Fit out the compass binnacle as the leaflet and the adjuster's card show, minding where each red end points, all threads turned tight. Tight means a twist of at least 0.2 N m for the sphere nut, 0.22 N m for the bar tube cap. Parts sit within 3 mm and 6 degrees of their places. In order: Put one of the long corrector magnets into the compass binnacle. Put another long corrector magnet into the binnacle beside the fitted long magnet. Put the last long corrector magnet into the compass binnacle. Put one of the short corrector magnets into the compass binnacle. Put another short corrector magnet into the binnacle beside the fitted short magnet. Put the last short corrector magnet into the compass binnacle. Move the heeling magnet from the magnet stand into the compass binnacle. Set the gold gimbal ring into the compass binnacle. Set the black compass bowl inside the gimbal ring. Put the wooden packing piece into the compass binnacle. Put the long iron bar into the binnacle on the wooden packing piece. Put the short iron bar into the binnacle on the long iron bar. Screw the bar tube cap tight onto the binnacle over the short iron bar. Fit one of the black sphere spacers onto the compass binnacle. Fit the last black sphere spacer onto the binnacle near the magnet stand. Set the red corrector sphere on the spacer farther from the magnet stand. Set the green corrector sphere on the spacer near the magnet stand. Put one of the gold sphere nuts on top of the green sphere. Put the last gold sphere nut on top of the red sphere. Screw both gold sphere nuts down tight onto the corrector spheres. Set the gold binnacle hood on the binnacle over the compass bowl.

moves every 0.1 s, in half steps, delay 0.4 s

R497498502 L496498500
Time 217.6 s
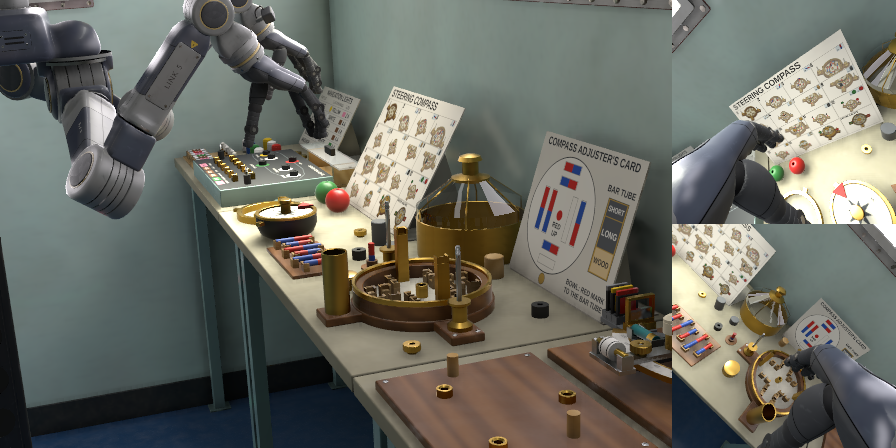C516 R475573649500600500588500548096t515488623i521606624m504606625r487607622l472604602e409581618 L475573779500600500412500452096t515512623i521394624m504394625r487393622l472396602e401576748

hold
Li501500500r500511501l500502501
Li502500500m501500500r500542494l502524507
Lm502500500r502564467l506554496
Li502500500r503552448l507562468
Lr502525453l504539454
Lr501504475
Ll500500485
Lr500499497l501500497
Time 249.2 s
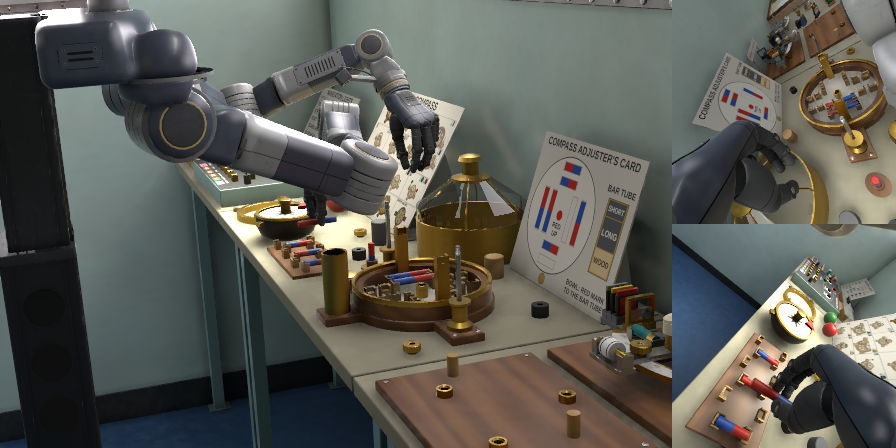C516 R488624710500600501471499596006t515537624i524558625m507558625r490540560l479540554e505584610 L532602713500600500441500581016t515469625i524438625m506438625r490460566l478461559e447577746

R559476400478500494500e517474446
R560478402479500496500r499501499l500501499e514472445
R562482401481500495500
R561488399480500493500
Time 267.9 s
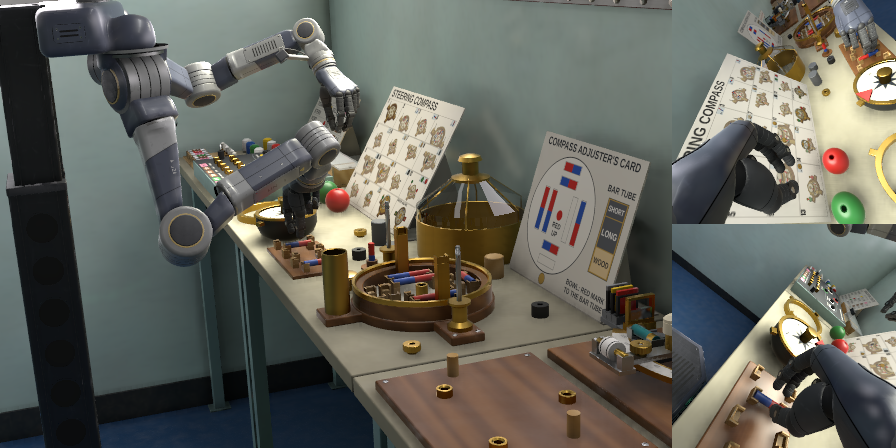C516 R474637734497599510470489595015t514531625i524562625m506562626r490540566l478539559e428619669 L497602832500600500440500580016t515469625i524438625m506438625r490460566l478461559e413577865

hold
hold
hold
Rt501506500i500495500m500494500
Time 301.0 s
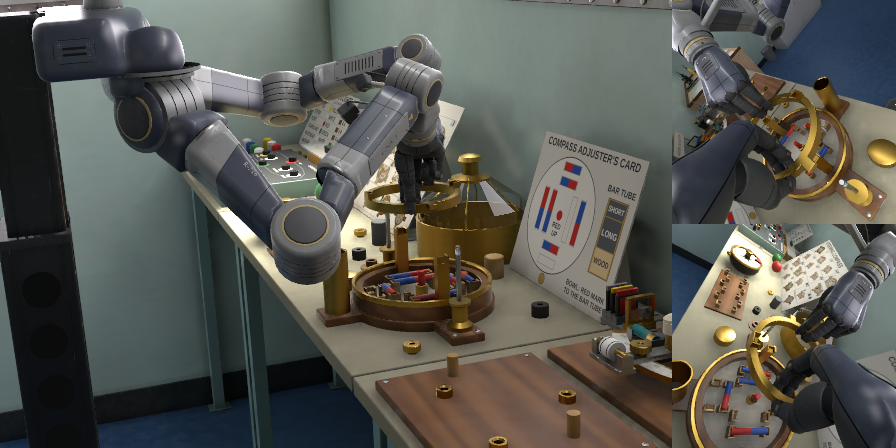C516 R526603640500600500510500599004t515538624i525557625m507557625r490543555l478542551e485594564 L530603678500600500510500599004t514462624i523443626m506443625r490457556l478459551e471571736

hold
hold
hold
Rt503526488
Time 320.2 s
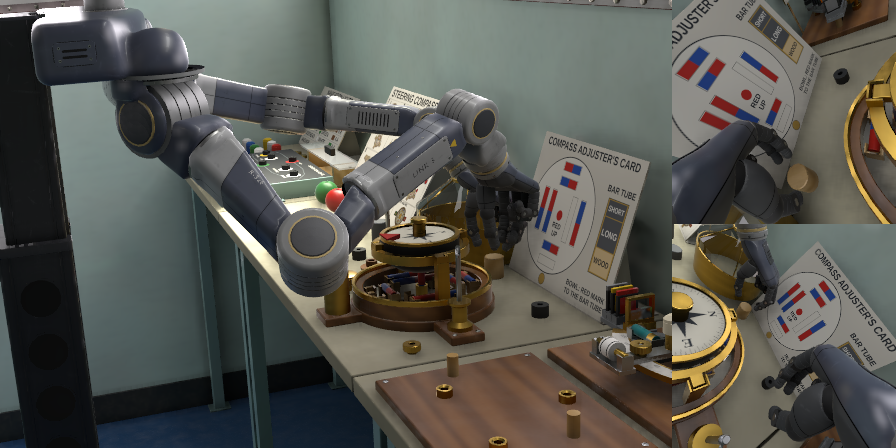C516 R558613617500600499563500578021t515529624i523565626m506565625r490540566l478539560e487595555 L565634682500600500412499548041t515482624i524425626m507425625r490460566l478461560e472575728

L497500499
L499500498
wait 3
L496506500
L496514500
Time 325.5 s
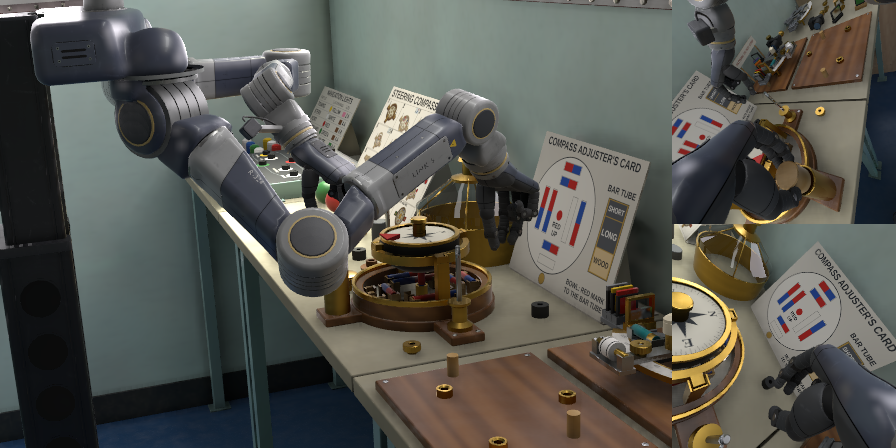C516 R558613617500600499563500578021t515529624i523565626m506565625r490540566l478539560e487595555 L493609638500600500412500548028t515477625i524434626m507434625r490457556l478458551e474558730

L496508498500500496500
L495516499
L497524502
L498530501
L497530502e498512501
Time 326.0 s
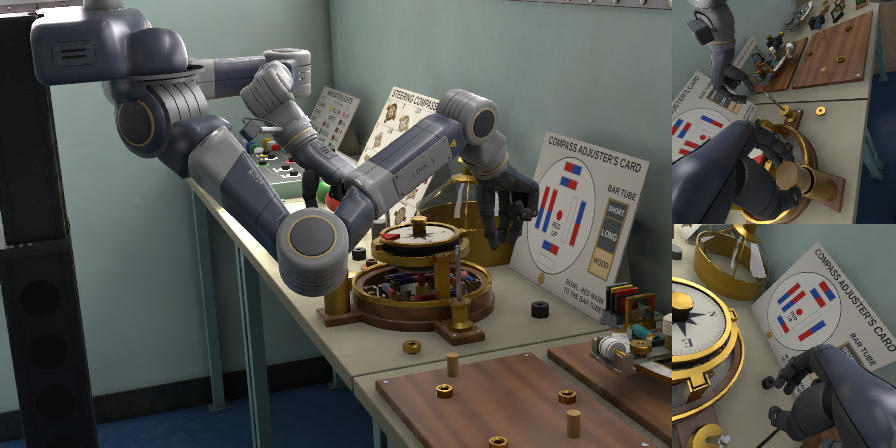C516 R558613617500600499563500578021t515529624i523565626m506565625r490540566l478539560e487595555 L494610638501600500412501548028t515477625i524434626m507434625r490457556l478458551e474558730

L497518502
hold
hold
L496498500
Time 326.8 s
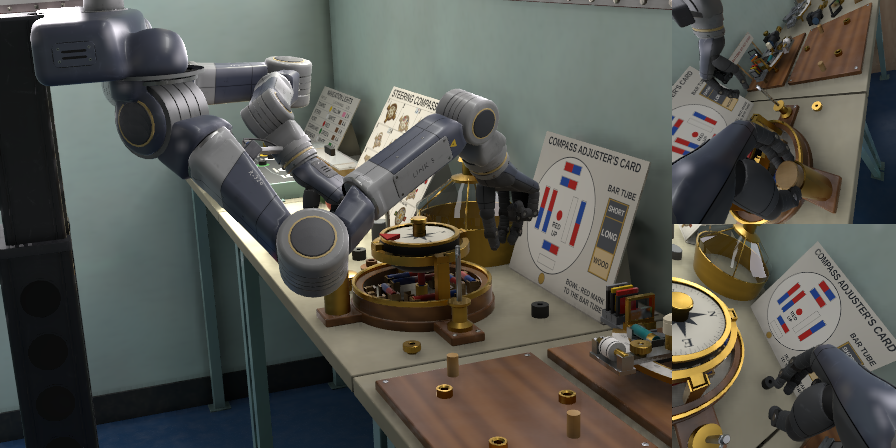C516 R558613617500600499563500578021t515529624i523565626m506565625r490540566l478539560e487595555 L494617638502600500412501548028t515476624i524434626m507433625r490457556l478458551e474562730

Lt500503500i500497500m500497500
Lt500504500i500496500m500496500
L498494501t500505500i500493500m500494500r500502504l501502503
L500470507t500502500r500501503l501503504
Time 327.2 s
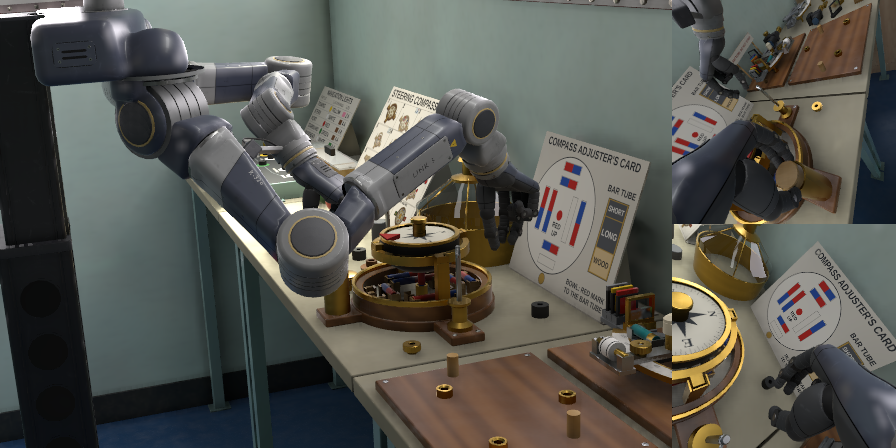C516 R558613617500600499563500578021t515529624i523565626m506565625r490540566l478539560e487595555 L493617638502600500412501548031t515478625i524432626m507432625r490457556l478458551e474562730

L501444521r500502507l500501504
L509440555t500499500i500500499r500501504l500501502e467464554
L516450590l500500502e439468589
L521470613r500500502e416486601
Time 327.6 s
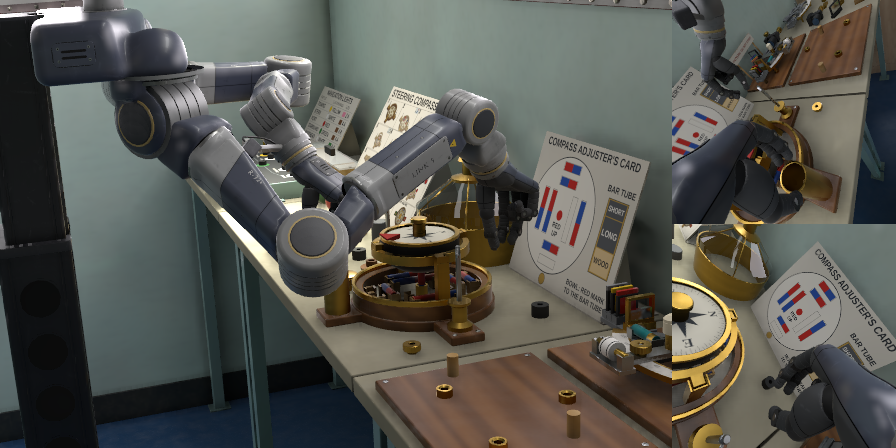C516 R558613617500600499563500578021t515529624i523565626m506565625r490540566l478539560e487595555 L493616638501600500412501548041t515482625i524427626m507427626r490458557l478459552e474561730

L521488622r500500502l501500502e399504600
L523502626r500500502e393510582
L524510623r500500502l501500502e392512569
L524516623r500500502
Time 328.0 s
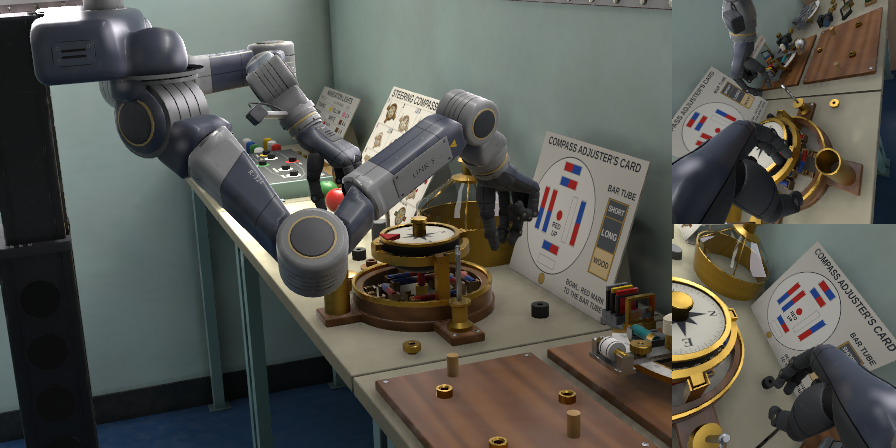C516 R558613617500600500563500578021t515529624i523565626m506565625r490540566l478539560e487595555 L496605649502600500412501548042t515482625i524425625m507425626r490460562l478460555e466555741

L524520623501500502500l500500502
L524524623
L524526623
L523528621e443524510
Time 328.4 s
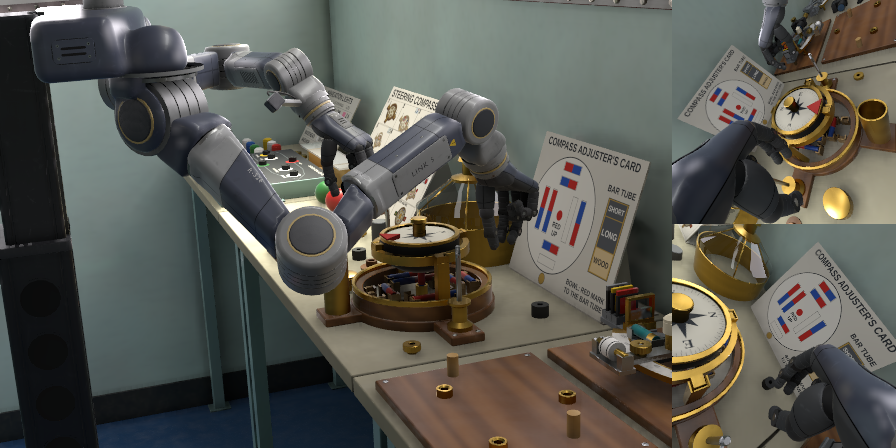C516 R558613617500600499563500578021t515529624i523565626m506565625r490540566l478539560e487595555 L502605680502600499412502548041t515482625i524426625m507425626r490460565l479461558e443556761

L524532618e459522506
L524536618e477526500
L523542614
L520550604
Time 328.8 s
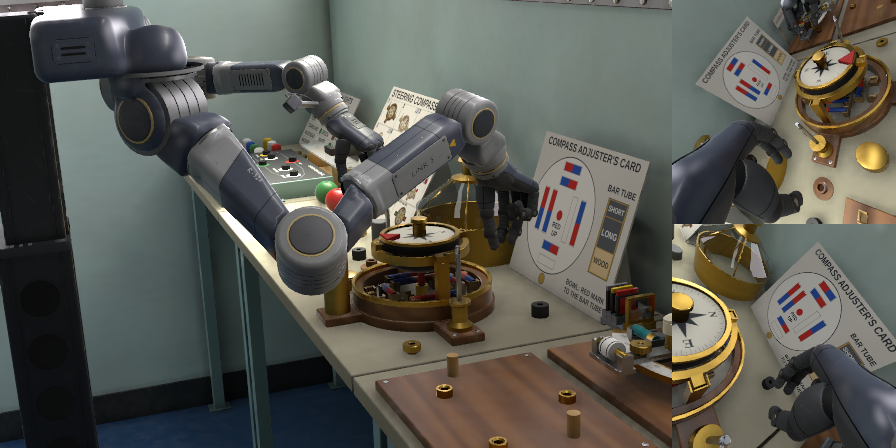C516 R558613617500600499563500578021t515529624i523565626m506565625r490540566l478539560e487595555 L507610704501600499412501547041t515482625i524426625m507425626r490460566l478461559e424562767

L515558589
L511556558e509526492
L505548527e512520493
L501526509503500501500
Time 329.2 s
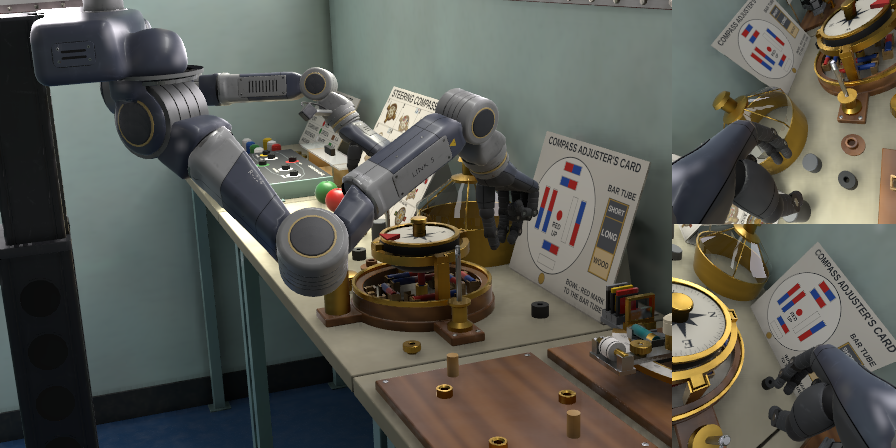C516 R558613617500600499563500578021t515529624i523565626m506565625r490540566l478539560e488595555 L514620733501600499412501547041t515482625i524426625m507425626r490460566l478461559e416568767

L497508499
hold
hold
hold
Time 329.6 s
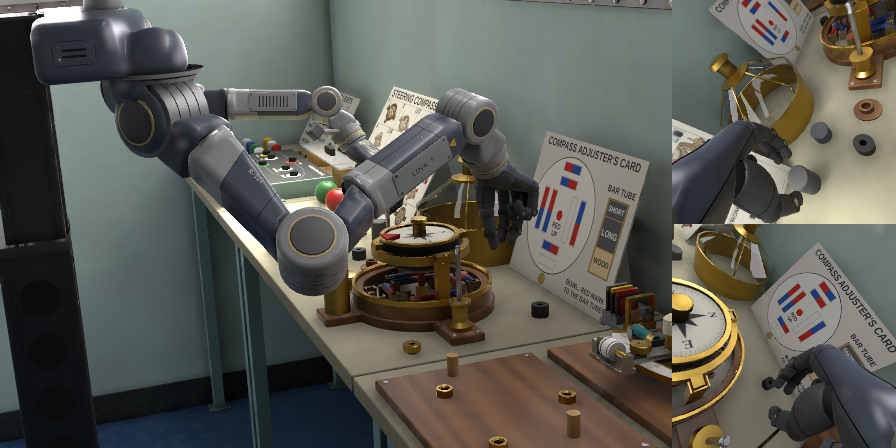C516 R558613617500600499563500578021t515529624i523565626m506565625r490540566l478539560e487595555 L516630745500600499412501548041t515482625i524426625m507425626r490460566l478461559e417575766

hold
L499498498
L500496496
hold
L499498498
hold
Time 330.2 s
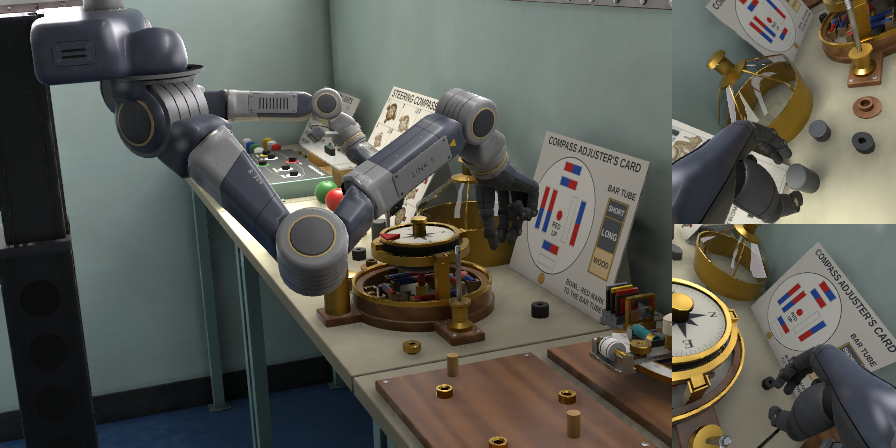C516 R558613617500600499563500578021t515529624i523565626m506565625r490540566l478539560e487595555 L516632745500600500412500547041t515482625i524426625m507425626r490460566l478461559e417576766

hold
L497510499
L498520501
L498528501
L499532498
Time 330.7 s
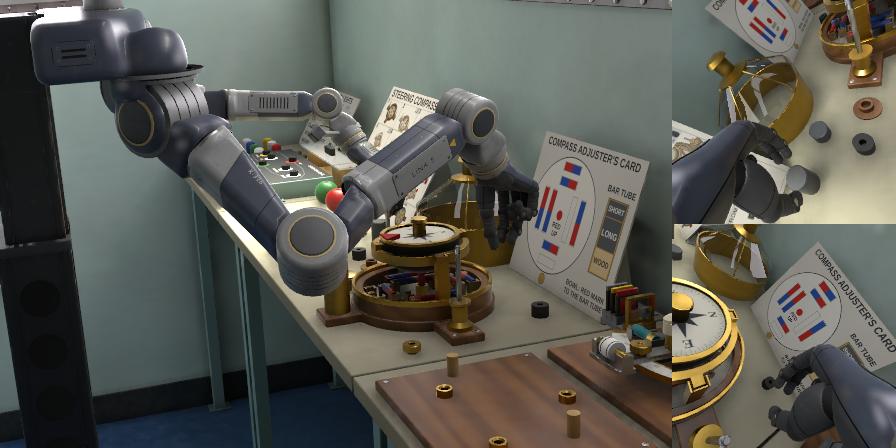C516 R558613617500600499563500578021t515529624i523565626m506565625r490540566l478539560e487595555 L516631744500600500412500548041t515482625i524426625m507425626r490460566l478461559e417575766

L497522499
L497506499500502500500
hold
hold
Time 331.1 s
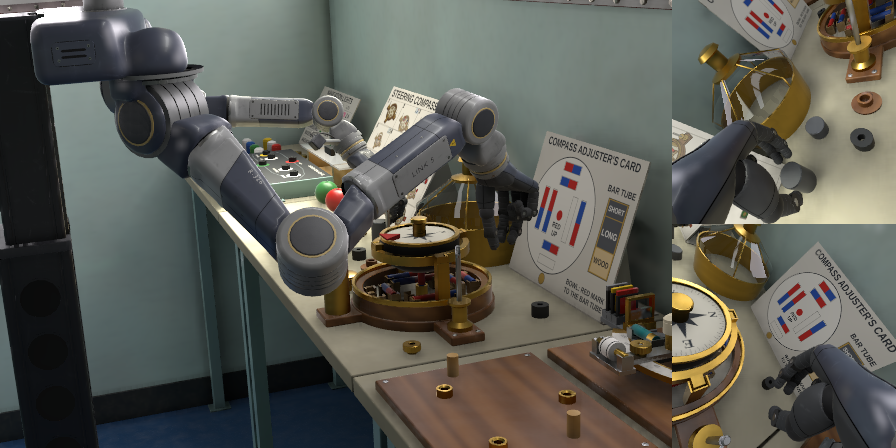C516 R558613617500600499563500578021t515529624i523565626m506565625r490540566l478539560e487595555 L516636744500600500412500547041t515482625i524426625m507425626r490460566l478461559e417578765

Lt500495500i500503500m500505500
L497500499i500504500
Lt500495500i500504501m500506500
Lt500495500i500504501m500506500
Lt500495500i500505500m500501500
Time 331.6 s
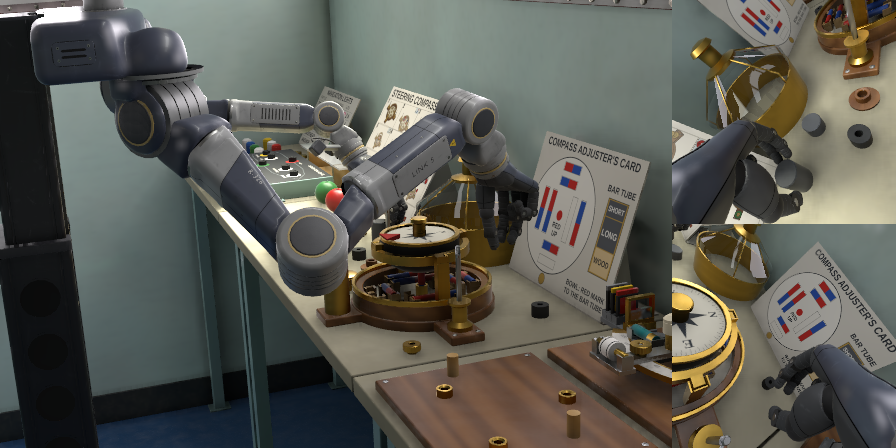C516 R558613617500600499563500578021t515529624i523565626m506565625r490540566l478539560e487595555 L516638744500600500412500548041t515482625i524426625m507425626r490460566l478461559e417580764

Lt500500499i499507500
Lt500496499i499504499m500504499
Lt501487497i499507498m499509497r500500498l501500498
Lt501484497r500500497
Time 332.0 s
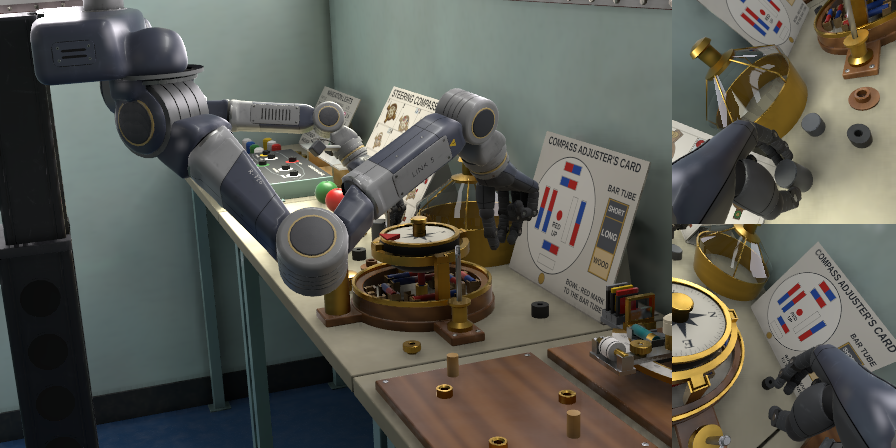C516 R558613617500600499563500578021t515529624i523565626m506565625r490540566l478539560e487595555 L516639744500600500412500548032t515477625i524430626m507430626r490460566l478461559e417580764

L499494498t502482496i499507498l501500497
L496470489i499508498m500507498r500500497
L493442472t501481495i498509497m500508497r500500497l501500498e497468511
L486426441t501479494i498510497m500509497l500500498e496456514
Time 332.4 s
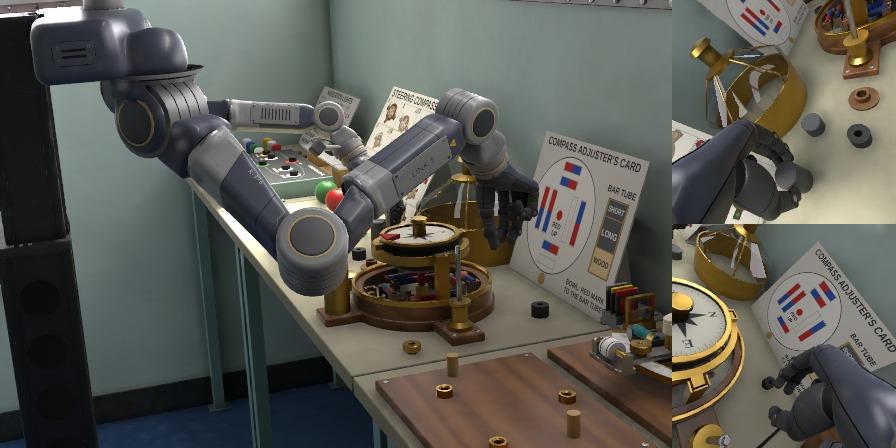C516 R558613617500600499563500578021t515529624i523565626m506565625r490540566l478539560e487595555 L516638744500600500412500548030t515477624i524432626m507432626r490460566l478461559e417580764

L479424410t502477493i498512497m500511496r500500497l500500498e500458512
L475432391t502476493l500500498e510460508
L475442387r500499497l500499498e522460506
L476450384l500499498e530466503
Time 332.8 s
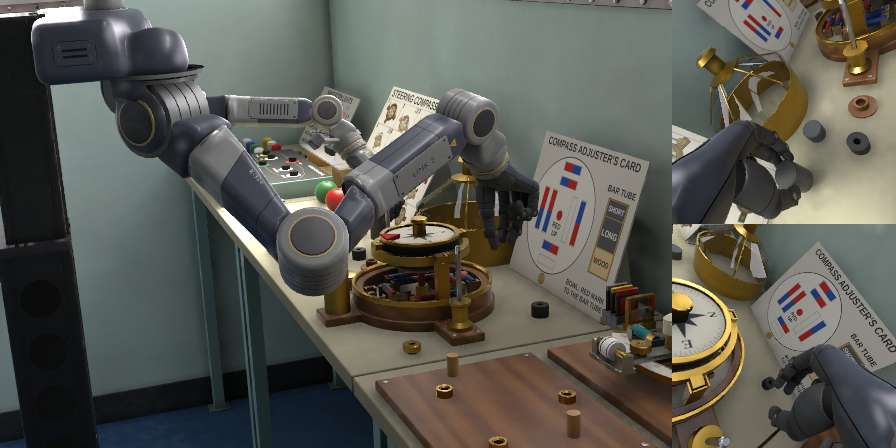C516 R558613617500600499563501578021t515529624i523565626m506565625r490540566l478539560e487595555 L515633742500600500412500548028t515475625i524432626m506432626r490460562l479460556e417577765

L473454384e543468498
L473456384r500499498l500499498e556468492
L475458383e567470488
Re502496496 L474460381e579472476
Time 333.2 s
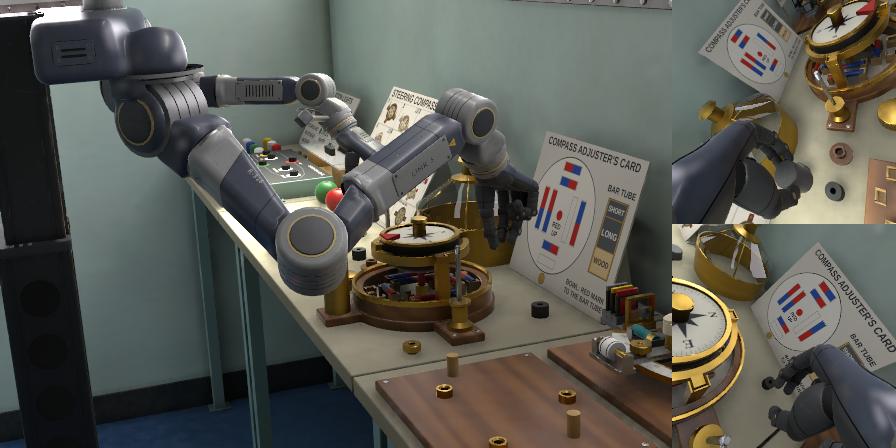C516 R558613617500600499563500578021t515529624i523565626m506565625r490540566l478539560e487595555 L511620723500600501412500548027t515475624i524432626m506432625r490460559l479460554e418567767

L473462379r500498499e590470468
L474464381e598470454
L472468382e602476440
L471472380e604478424
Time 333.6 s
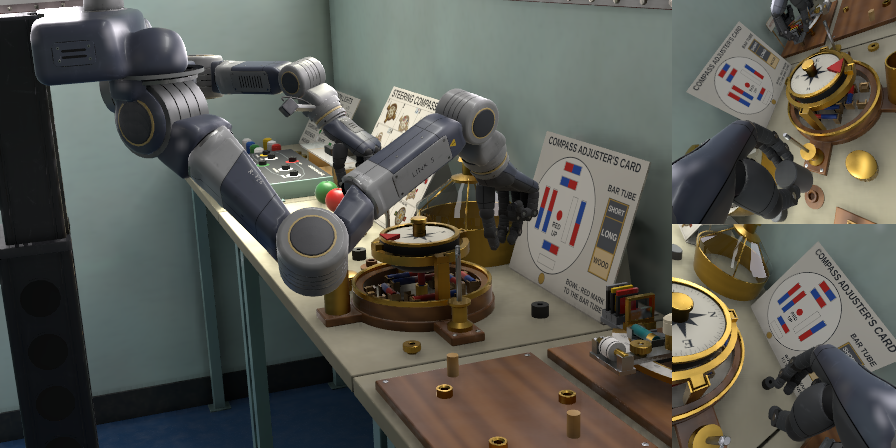C516 R558613617500600499563500578021t515529624i523565626m506565625r490540566l478539560e487596555 L505609694500600501413500549027t515475624i524432626m506432625r490459557l478459551e430560766

L471480380e600476410
L474494385e590484400
L477510398e573500408
L483526431e545512431
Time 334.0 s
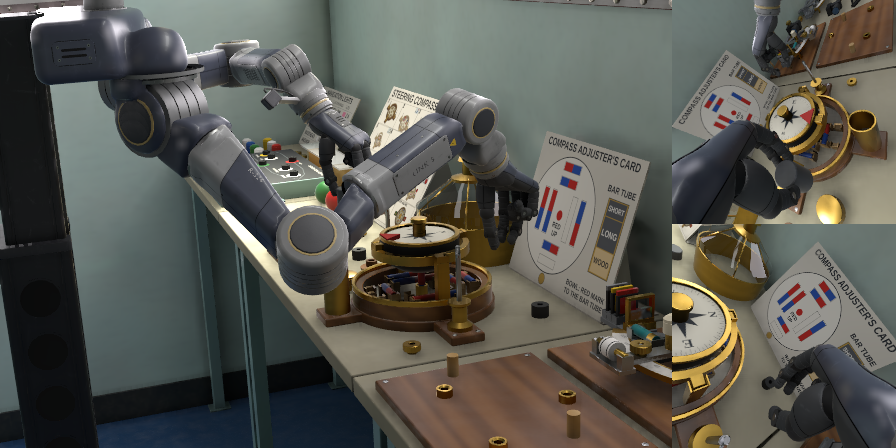C516 R558613617500600499563500578021t515529624i523565626m506565625r490540566l478539560e487595555 L499602668500600500413500549027t515475624i524432626m506432625r490457556l478459551e451554755

L488536468e521520464
L493526492e506518487
Le499506503
L497498502499500498500
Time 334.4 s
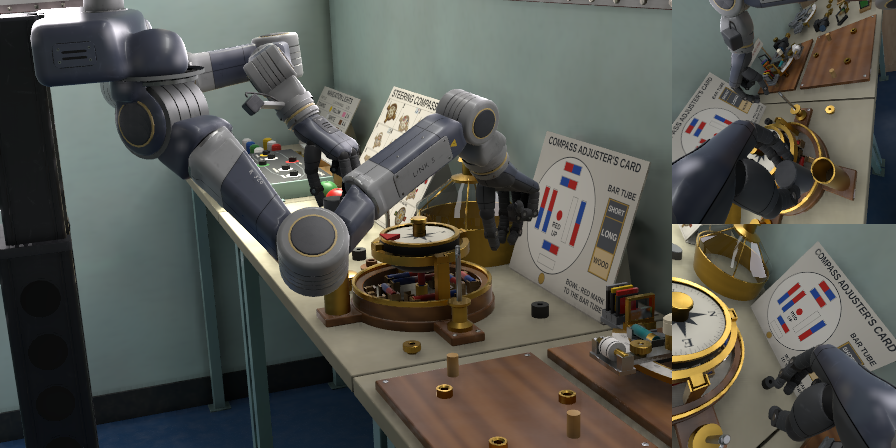C516 R558613617500600499563500578021t515529624i523565626m506565625r490540566l478539560e487595555 L495601645500600501412500548027t515475624i524432626m506432625r490457556l478459551e471551735

hold
hold
hold
hold
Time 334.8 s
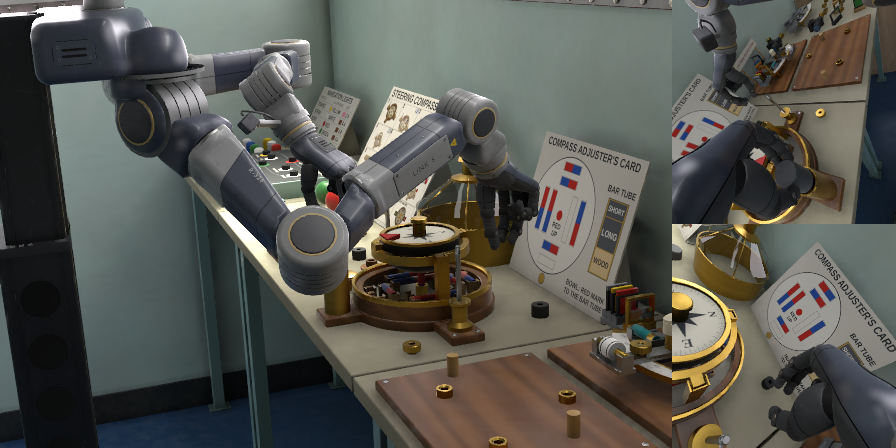C516 R558613617500600499562500578021t515529624i523565626m506565625r490540566l478539560e487595555 L493607638500600500412500548027t515475624i524432626m506432626r490457556l478459551e474554730

L498498504
L496498505
hold
hold
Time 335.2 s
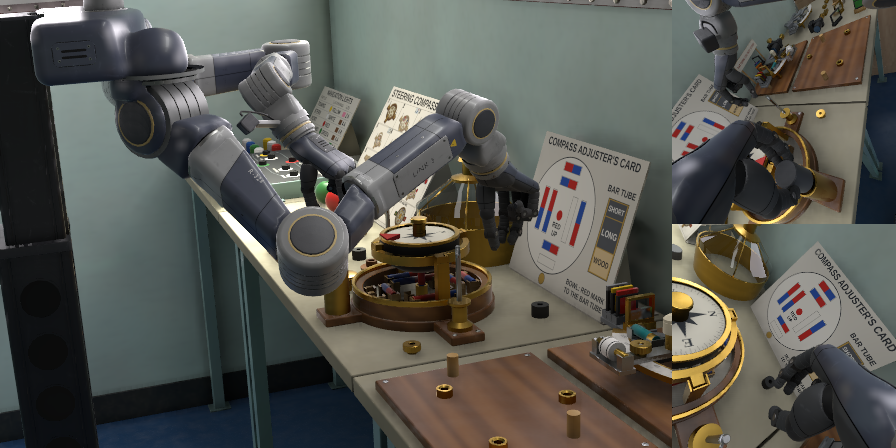C516 R558613617500600500563500578021t515529624i523565626m506565625r490540566l478539560e487595555 L493607638500600500412500548027t515475624i524432626m506432626r490457556l478459551e474554730

hold
L498500501502500499500
L499506498503500498500
L499512498
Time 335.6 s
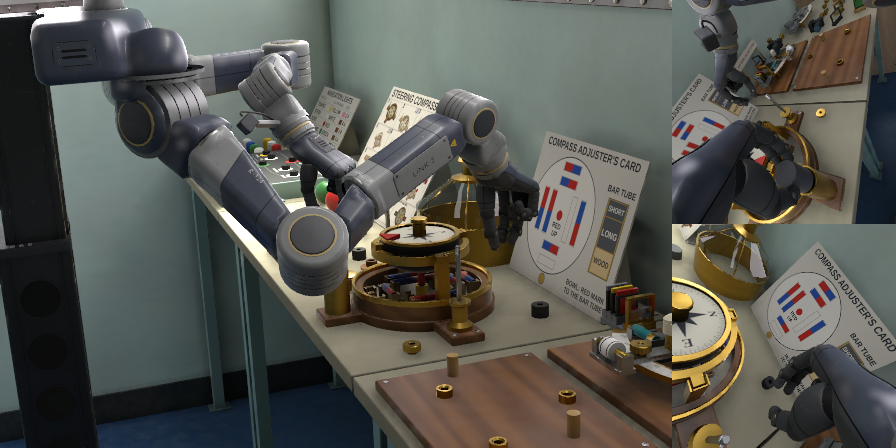C516 R558613617500600499563500578021t515529624i523565626m506565625r490540566l478539560e487595555 L493607638500600500412500548027t515475624i524432626m506432626r490457556l478459551e474554730

L498516501
L497524502
L497532502e499518498
L497530502e499514498
L496522500e499510503
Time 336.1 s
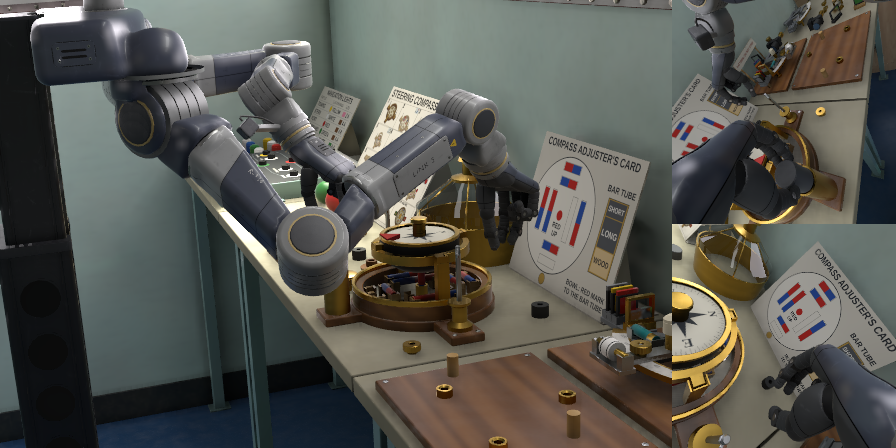C516 R558613617500600499563500578021t515529624i523565626m506565625r490540566l478539560e487595555 L493609638501600502412500548027t515475624i524432626m506432626r490457556l478459551e475554729

L496510500
hold
hold
L496498500t502482495i499509497m500509497
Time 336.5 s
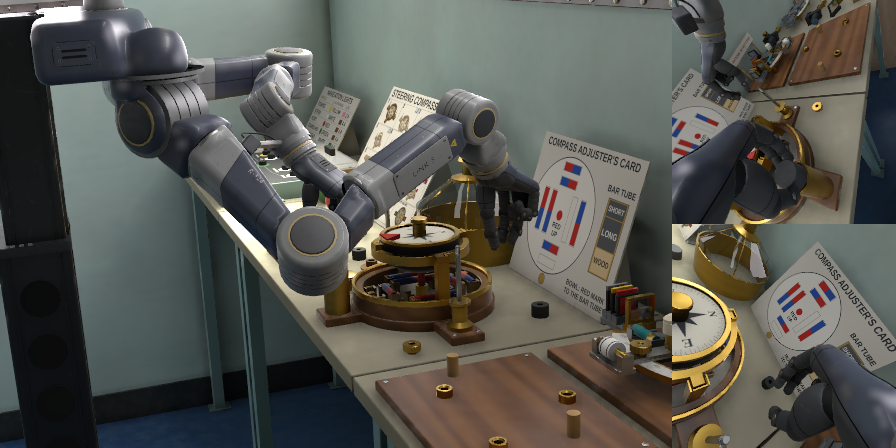C516 R558613617500600499563500578021t515529624i523565626m506565625r490540566l478539560e487595555 L493615638501600502412500548027t515475624i524432626m506432626r490457556l478459551e475558729

Lt501494499i500503499m500503499
Lt500501500i500499500m500499500
L498496501t500502500i500498500m500498500
Lt500503500i499497500m500497500
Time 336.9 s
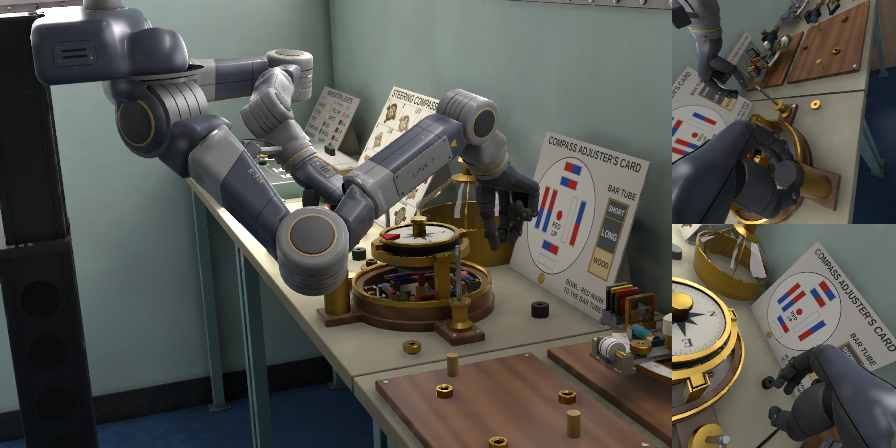C516 R558613617500600499563500578021t515529624i523565626m506565625r490540566l478539560e487595555 L493617638501600502412500548027t514475624i524432626m506432626r490457556l478459551e475559729

L498496504500498500500t500504500i500496500m500496500
L502484515500492500500t500505500i500494500m500495500r500502504l500500503
L508472530500484500500i500496500r500501504l500501503
L516470558500470500500t501502500r500502507l501502506
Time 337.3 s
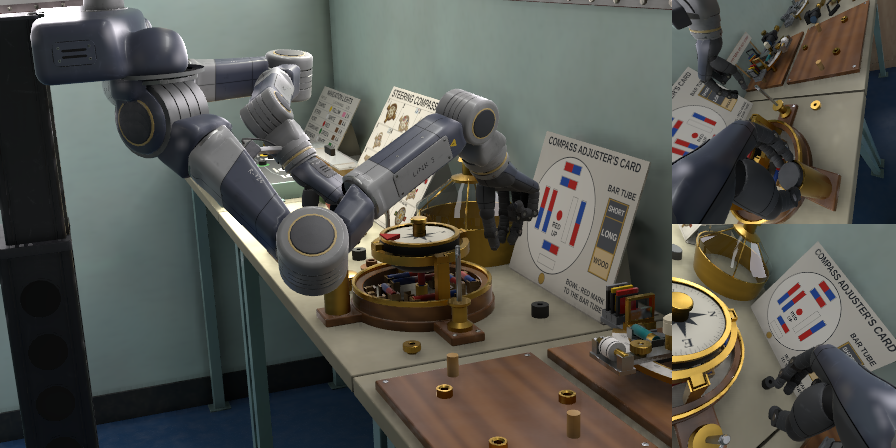C516 R558613617500600499563500578021t515529624i523565626m506565625r490540566l478539560e487595555 L493617638501600501412500548031t514477625i524431626m506430626r490457556l478459551e475559729

L525474581500458500500r500500504l500501503e474482546
L529478592500454500500r499500504e468482549
L528480595500452500500r500500502l500500502e467490547
L528480595500450500500r500500502e466488541
